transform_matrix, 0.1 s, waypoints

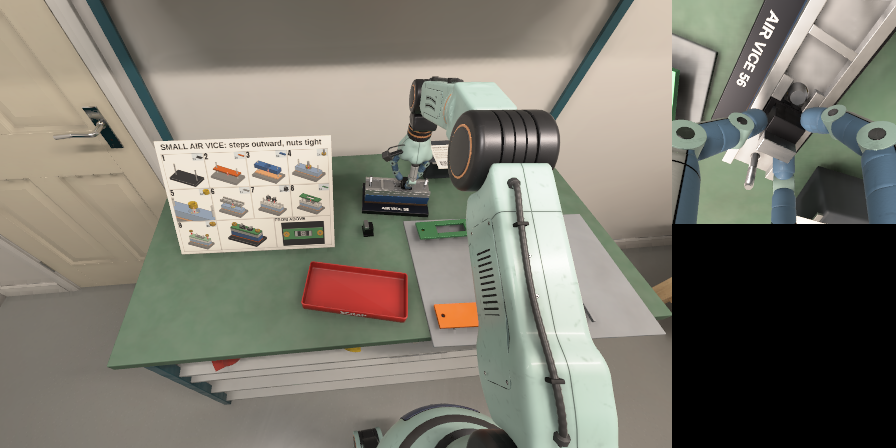R 660 -61 97, -1 0 -100, 99 -16 -1, 29, tips 0 -23 146, 20 11 147, -19 11 147. Base. Head -5 52. Camera 44 203 700, 61 -5 -79, -9 -100 0
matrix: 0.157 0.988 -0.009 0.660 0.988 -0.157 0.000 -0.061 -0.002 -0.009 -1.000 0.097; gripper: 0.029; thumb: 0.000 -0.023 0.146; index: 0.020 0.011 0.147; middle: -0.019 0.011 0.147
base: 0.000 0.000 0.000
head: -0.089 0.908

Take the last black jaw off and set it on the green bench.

matrix: 0.155 0.988 -0.008 0.660 0.988 -0.155 0.000 -0.061 -0.001 -0.008 -1.000 0.097; gripper: 0.012; thumb: 0.000 -0.018 0.144; index: 0.011 0.007 0.142; middle: -0.010 0.006 0.143
head: -0.085 0.901
